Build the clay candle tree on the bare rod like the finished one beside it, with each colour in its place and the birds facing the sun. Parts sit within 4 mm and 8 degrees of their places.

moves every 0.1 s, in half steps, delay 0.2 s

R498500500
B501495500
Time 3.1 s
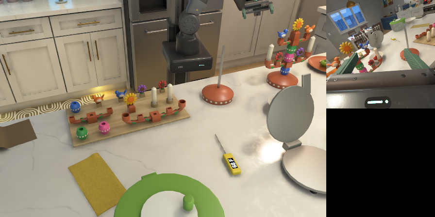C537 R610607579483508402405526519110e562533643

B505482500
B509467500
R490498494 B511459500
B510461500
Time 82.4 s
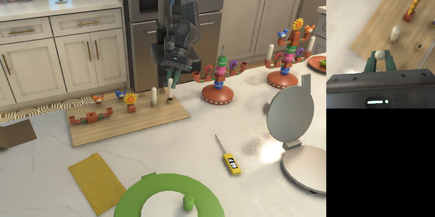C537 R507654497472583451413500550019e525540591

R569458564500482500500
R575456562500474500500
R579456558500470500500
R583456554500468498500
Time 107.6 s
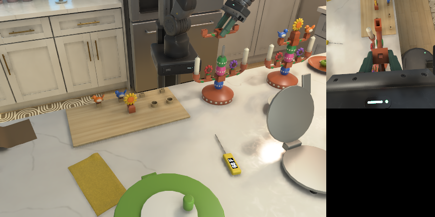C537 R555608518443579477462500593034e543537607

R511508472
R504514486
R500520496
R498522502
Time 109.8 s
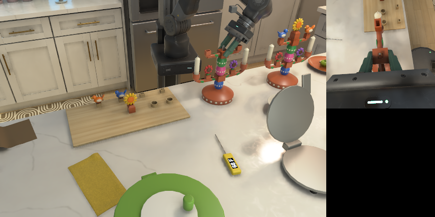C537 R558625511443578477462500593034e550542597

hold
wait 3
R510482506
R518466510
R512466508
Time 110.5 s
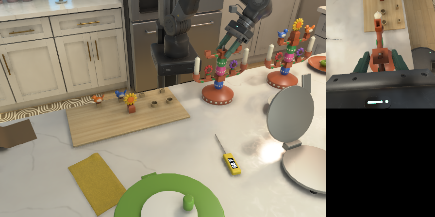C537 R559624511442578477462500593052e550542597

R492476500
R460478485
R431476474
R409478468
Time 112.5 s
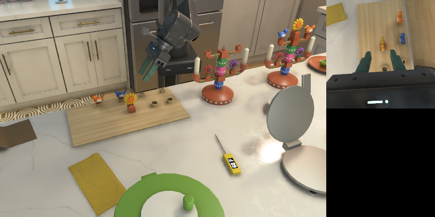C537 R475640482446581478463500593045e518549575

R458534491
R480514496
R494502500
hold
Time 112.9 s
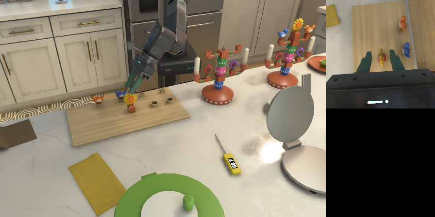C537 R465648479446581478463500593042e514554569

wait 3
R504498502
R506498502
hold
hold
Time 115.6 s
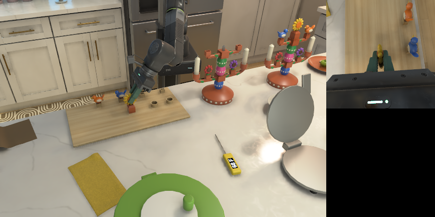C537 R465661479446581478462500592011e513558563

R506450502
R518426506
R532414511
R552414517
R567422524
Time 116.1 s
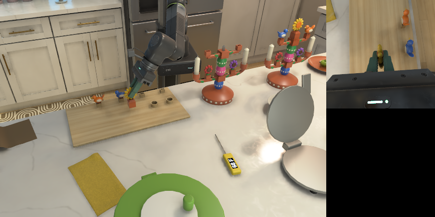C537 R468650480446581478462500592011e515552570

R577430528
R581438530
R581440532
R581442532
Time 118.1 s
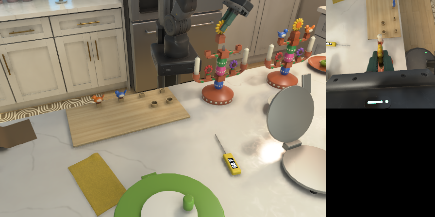C537 R557600510446581478462500592011e545539602

hold
hold
R498498504
hold
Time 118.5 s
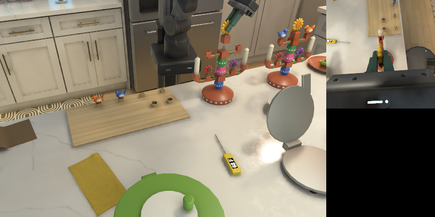C537 R558600511446581478462500592011e545539602

R496498504
hold
R494498502
R496498502
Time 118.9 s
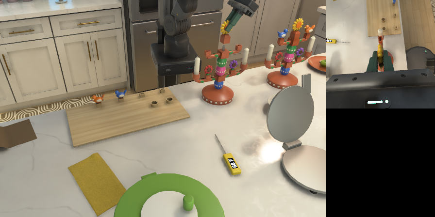C537 R558600511446581478462500592011e545539603

hold
hold
R500508502
R500520502
R498524502
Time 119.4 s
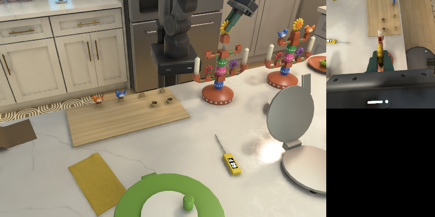C537 R558601511446581478462500592011e545539602

R498522502
R498522502500500498500
R498524504
R498514504
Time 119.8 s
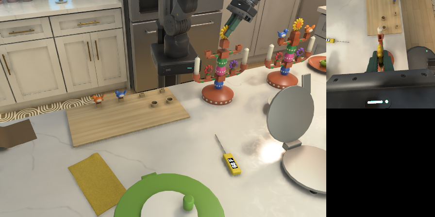C537 R558606511446581478462500592011e545539602

hold
R498498502
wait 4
R498498500
hold
hold
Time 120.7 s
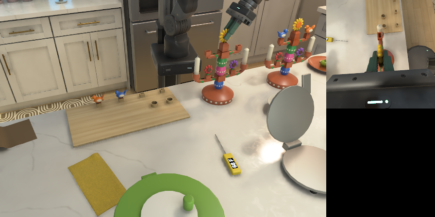C537 R558608511446581478462500592011e546539601

hold
R498498502500500500519
hold
hold
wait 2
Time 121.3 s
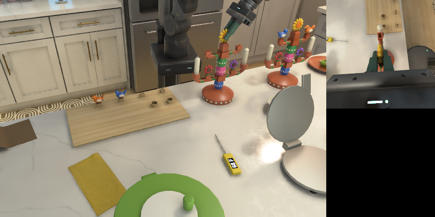C537 R558608510446581478462500592013e546540601

hold
hold
hold
R512478508
R526456515
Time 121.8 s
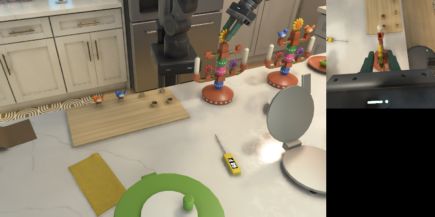C537 R558608510446581478462500592030e546540601

R532444517
R528444513
R510454504
R486470498
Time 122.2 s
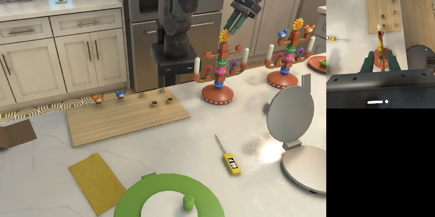C537 R564599513446581478462500592030e547539603

R454492487
R426512478
R409528474
R401538474
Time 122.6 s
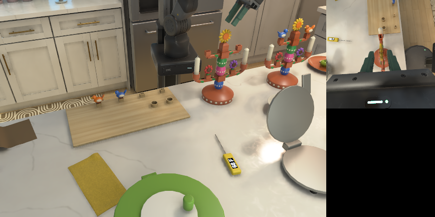C537 R559595511446581478462500592030e544538603

R399544476
R400544478498500502503
R402544480
R402546480500500500506
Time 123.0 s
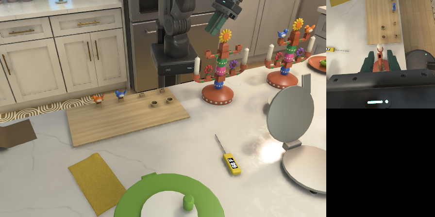C537 R537604505446581478462500592030e537537601

R400546482500500500500
R400546484498500500504
R402546486
R402546486500500502503
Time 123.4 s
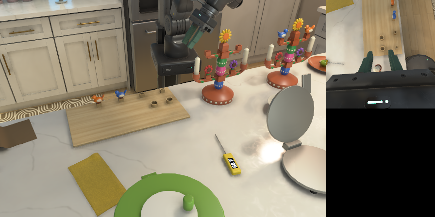C537 R516614500446581478462500593041e531538598

R400546486
R400544486500498500504
R400544490498500500500
R400544490498500502503
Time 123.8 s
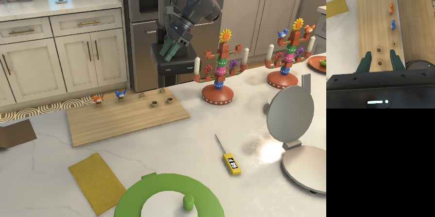C537 R494625496446581478462499593048e524540592

R402544490
R402546490
R400546492
R400544492
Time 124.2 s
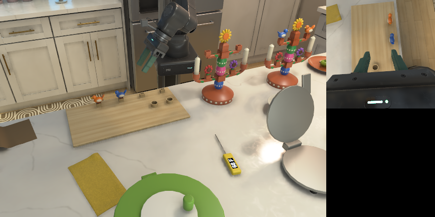C537 R473635493445581478462500592050e516543584

R402544492
R404546492
R404548492
R408546492
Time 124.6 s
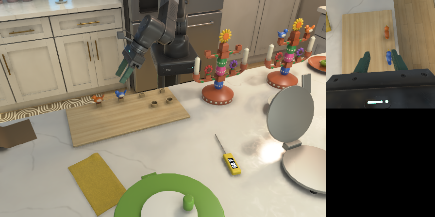C537 R451645491446581478462500592050e506549576

R428536492
R450524495
R476512499
hold
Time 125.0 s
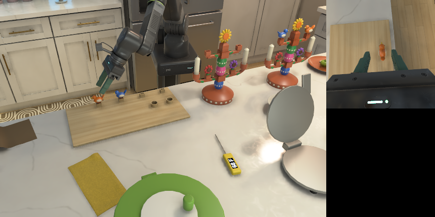C537 R433655488446581478462500592050e497556569

hold
hold
hold
hold
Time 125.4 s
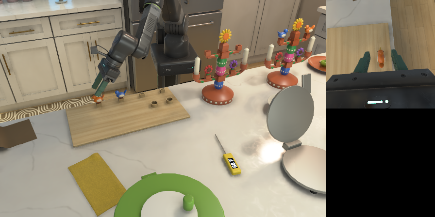C537 R431656488445581477462500592050e496557569

R504496502
R506496502
hold
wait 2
R500514502500502500489
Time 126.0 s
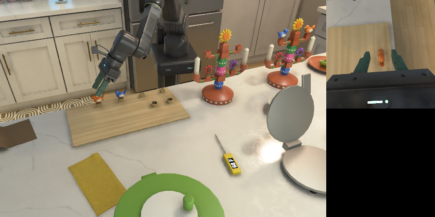C537 R431656488445581478462500592050e496556569

R500530502
R500540502
R500538502
R502536502
R502528502
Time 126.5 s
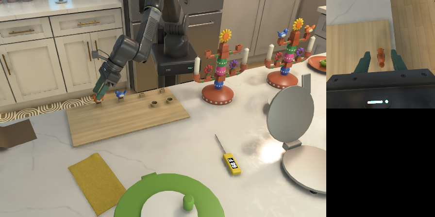C537 R431663488445581478463500593039e495560565

R502514502
hold
hold
R502498502498500500461
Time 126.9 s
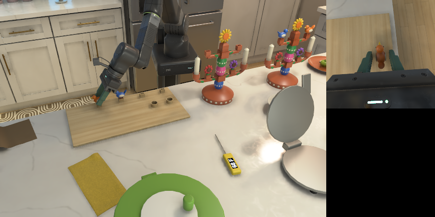C537 R431668488445581478463500593039e494562564

R502498502
hold
hold
hold
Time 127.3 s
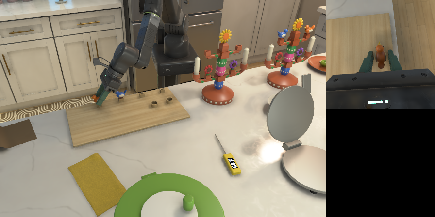C537 R431668488445581478463500593021e494562564

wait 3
R502478502
R502458502
R506452504
R512456504
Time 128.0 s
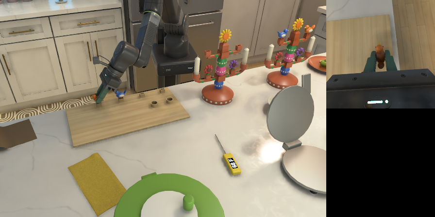C537 R431664488445581477462500593020e495560566

R530452509
R552446513
R574442520
R585442524
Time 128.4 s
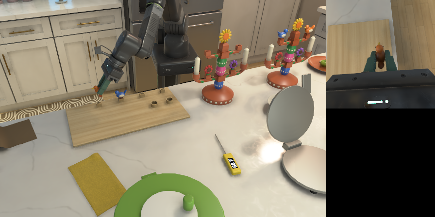C537 R437653489445581477462501593020e500554571

R591446528
R593450530
R595454532
R595456534
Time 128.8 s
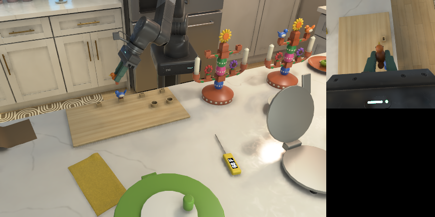C537 R456642495445580477462501593020e510545582

R595458536
R595460536500500500500
R595464538
R595464540
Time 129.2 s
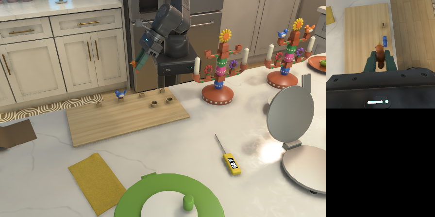C537 R477633502445580477462501593020e519539593

R595464540
R595466540
R595468540
R595468542500500500500
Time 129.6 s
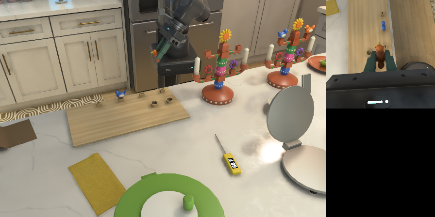C537 R498625511445580477462500593020e525535604

R595470542
R595470542
R597470540
R597472538
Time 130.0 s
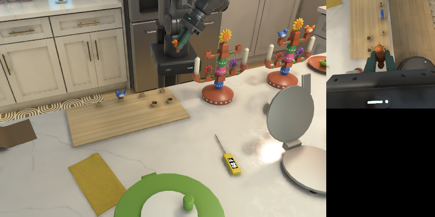C537 R518619520444580477462501593020e529533613

R599474534
R601476532
R603478526
R604480516
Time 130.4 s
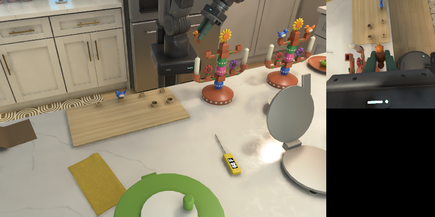C537 R540613528444580477462501593020e533533617

R604484500
R602488482
R589494464
R571498452
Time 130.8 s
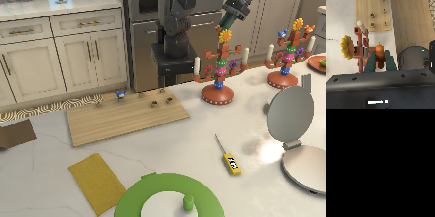C537 R563609528444580477462500593020e543536612

R549500451
R531502461
R513500478
hold
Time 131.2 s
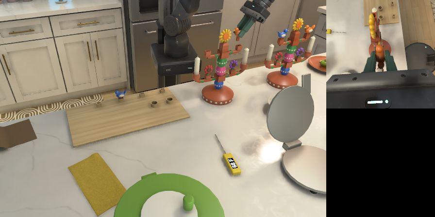C537 R575609519444580477462500593020e553541603

R496498502
hold
hold
hold
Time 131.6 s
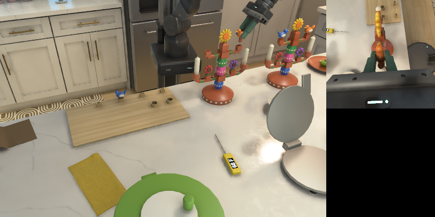C537 R575609518444580477462500593020e554542602

R496498502
R494498502
R494498502
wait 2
R498506502
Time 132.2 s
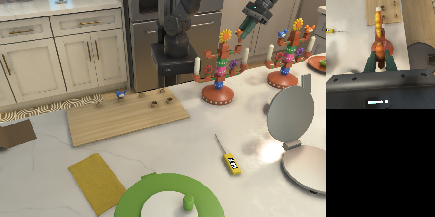C537 R575609518444580477462500593020e553542602

R498516502
R498520502
R498520502
R498520502
